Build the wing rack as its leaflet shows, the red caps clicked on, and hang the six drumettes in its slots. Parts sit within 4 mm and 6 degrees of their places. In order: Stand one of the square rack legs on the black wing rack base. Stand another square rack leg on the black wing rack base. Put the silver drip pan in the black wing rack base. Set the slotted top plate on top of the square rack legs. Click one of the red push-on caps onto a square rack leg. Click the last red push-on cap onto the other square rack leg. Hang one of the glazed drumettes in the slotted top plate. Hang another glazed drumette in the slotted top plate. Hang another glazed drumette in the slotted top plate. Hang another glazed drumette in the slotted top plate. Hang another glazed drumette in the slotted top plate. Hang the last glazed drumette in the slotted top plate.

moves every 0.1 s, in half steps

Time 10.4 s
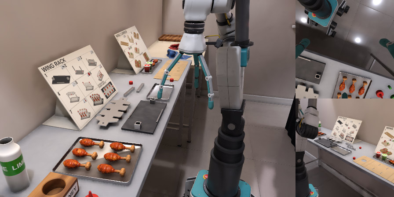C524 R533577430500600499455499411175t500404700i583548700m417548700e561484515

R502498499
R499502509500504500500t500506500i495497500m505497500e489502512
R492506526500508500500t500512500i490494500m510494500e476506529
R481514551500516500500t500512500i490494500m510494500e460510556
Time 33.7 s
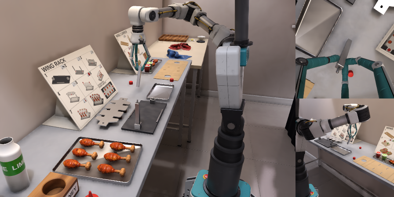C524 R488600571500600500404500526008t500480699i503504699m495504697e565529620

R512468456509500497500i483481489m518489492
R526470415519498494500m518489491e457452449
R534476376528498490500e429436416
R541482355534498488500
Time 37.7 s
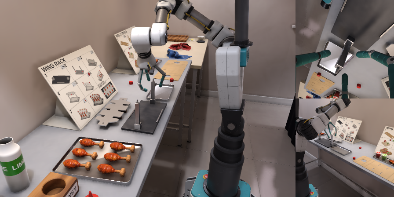C524 R504605521515587546404503527072t500453699i535520699m465520699e531512565

Rt500483500i516509500m484509500
Rt500483500i516509500m485509500
Rt500483500i515509500m485509500
Rt500483500i515508500m485509500
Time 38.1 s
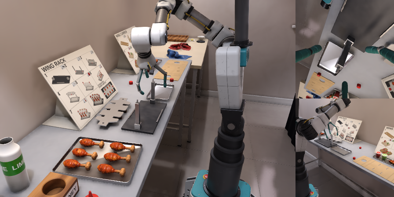C524 R504605521515587546404503527118t500430700i555532700m445532700e531512565

Rt500484500i515508500m485509500
Rt500484500i515508500m485509500
Rt500484500i515509500m485508500
Rt500488500i515509500m485508500
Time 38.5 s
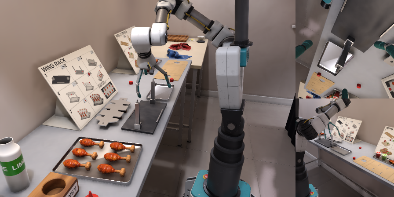C524 R504605521515587546404503527164t500408700i575543700m425543700e531512565

Ri511507500m489506500
Rt500498500
hold
hold
hold
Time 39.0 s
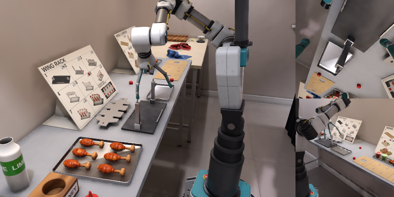C524 R504605521515587546404503527175t500404700i583549700m417548700e531512565

hold
R501480497
R501458497
R502430499
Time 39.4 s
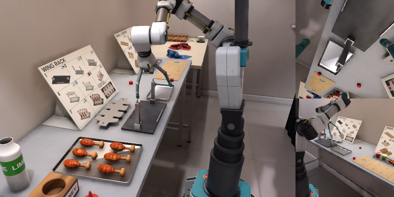C524 R504603521515587546404503527175t500404700i583548700m417548700e532511566

R503416503e536450500
R505428513496500501500e546442505
R508454525494500502500e546452522
R512480534491500503500e538474542
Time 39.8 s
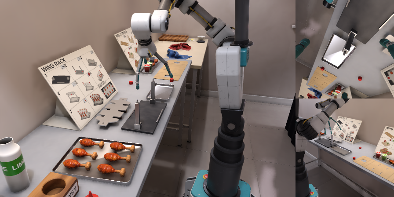C524 R505592523515588545404502527175t500404700i583549700m417548700e538503567

R512492542491502503500
R510496543491502503500
R512496542491500503500
R512496542491500503500
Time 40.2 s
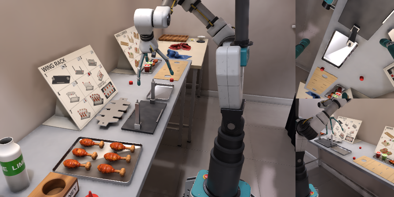C524 R506591529513591540404502527175t500404700i583549700m417548700e543502576

R512498542491500503500
R512498542491500503500
R512498540491500503500
R512496540491500503500
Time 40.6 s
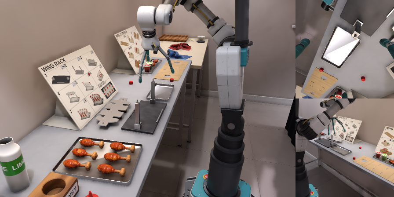C524 R508591536512593535404502527175t500404700i583549700m417548700e548503585

R512496542491500503500
R512496542491500503500
R512498542491500503500
R512500540489502504500
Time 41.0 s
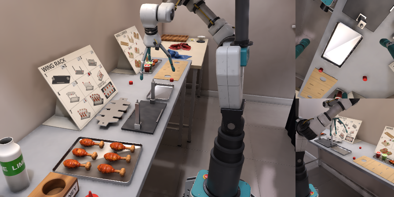C524 R510591543510595530404502527175t500404700i583549700m417548700e554504595

R513502538491502503500
R512504536491500503500e540516550
R512506534491500503500
R508510531491500503500
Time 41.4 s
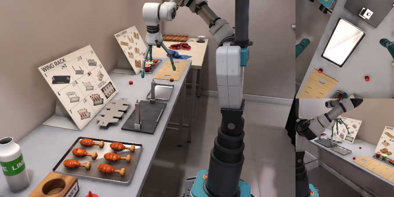C524 R511592549508597524404501527175t500404700i583549700m417548700e561507603

R508512529491500503500
R508518525491500503500
R508520523491500503500
R507522521491500503500
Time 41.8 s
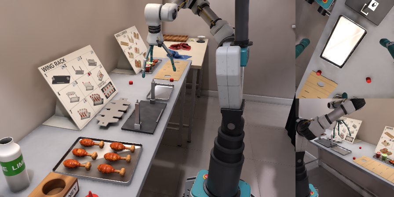C524 R512595553507598519404501527175t500404700i583549700m417548700e565511609

R506526519489500504500e524544545
R506530517489500504500e521548544
R506532513491500503500
R504534511491502503500
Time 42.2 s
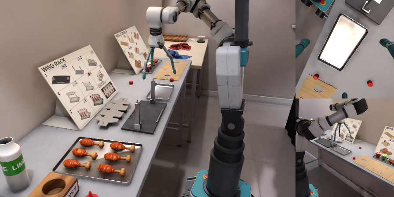C524 R513600556505599513404501527175t500404700i583549700m417548700e569517616

R504536507491502503500
R504540507491500503500
R504542507491500503500
R503542508489500506500
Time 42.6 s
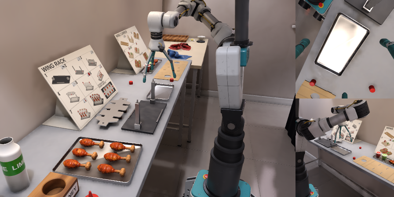C524 R513606558503600508404501528175t500404700i583549700m417548700e571522620

R504542507489500504500
R504540507489500504500
R504538505491500503500
R503528503
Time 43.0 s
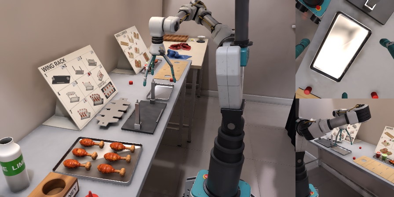C524 R514613559501600501404501528175t500404700i583549700m417548700e574528624

hold
hold
hold
hold
R501524497
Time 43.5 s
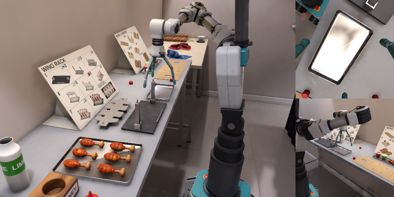C524 R514615559500600500404500528175t500404700i583549700m417548700e575530625

R502548499e496524508
R502564499e492532509
R502564499e492532509
R501550497e494530508
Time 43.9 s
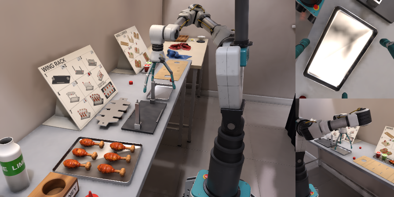C524 R514623559501600500404501528175t500404700i583549700m417548700e574534626

R501538497t500503500i498498500m502499500e498522507
R501524497t500505500i496497500m504498500
Rt500505500
R501504497t500505500i497498500m503498500
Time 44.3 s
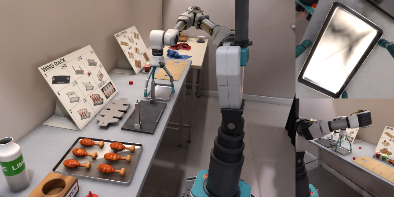C524 R514628559500600500404500528170t500409700i580546700m420546700e573536626

Rt500505500i497498500m503498500
Rt500504500i497498500
Rt500499500i497498500m503498500
Rt500499500i501501500m503498500
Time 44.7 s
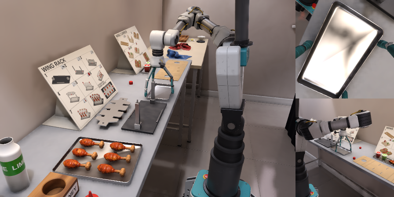C524 R514629559500600500404500528164t500412699i577544700m423545700e573536627

Rm504498500
Rm503498500
Rt500503501i497498501
Rt500508502i490494502m506495502
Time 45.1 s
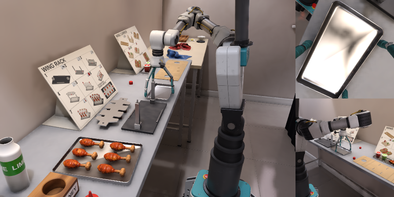C524 R514629559500600500404500528162t500411700i577544700m427543700e573536627

Rt500513503i485491503m512492503
Rt500513503i487492503m514491504
Rt500515502i491492502m512490502
Ri495491501m507490501
Rt500513502i496490501m504489501
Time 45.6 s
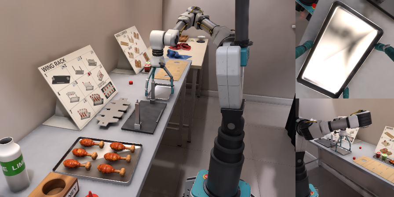C524 R514629559500600500404500528152t500413699i569543701m434542701e573536627

Ri496489502
Rm503488502
hold
R501488496t500514503i497489501m503488501
R501472496
R498442494i499489501m502489501
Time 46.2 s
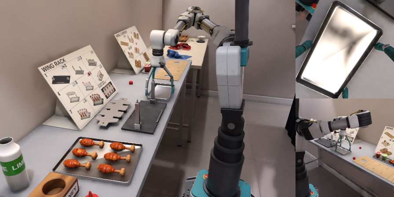C524 R514628559500600500404500528152t500412699i569542701m433540701e573536626

R497404492
R496374489i500490501m501489501e520440485
R497356484e521432480
R496356476e515432476
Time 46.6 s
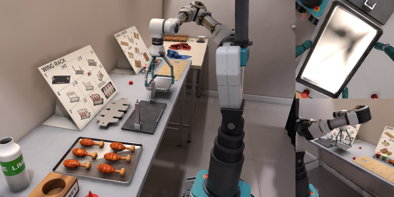C524 R513611558500600500404500528152t500412699i569542701m433540701e575528624

R492366465e503438472
R486390446e480442460
R475418422e455448450
R467446397e434452438
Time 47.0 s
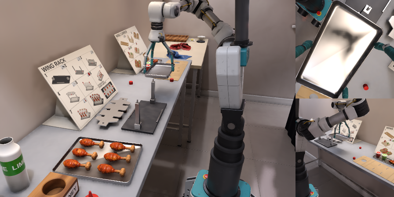C524 R511593552500600500404500528152t500412699i569541701m433540701e573517618

R461470378e417458425
R458486364e408466415
R455494357e405472406
R455498355e407478401
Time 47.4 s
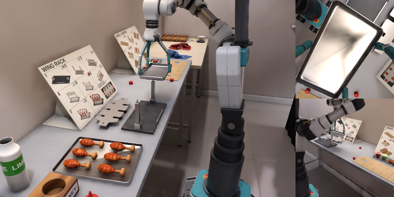C524 R505589532500600501404500528152t500412699i569541701m433540701e559511604

R455498355t500516504e411482395
R455498355e419486392
R455498355
R459498366
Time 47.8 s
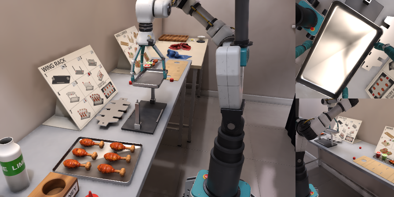C524 R497589510501600501404501528152t500412699i569541701m433540701e544507586

R466498387
R476496417
R488496451
hold
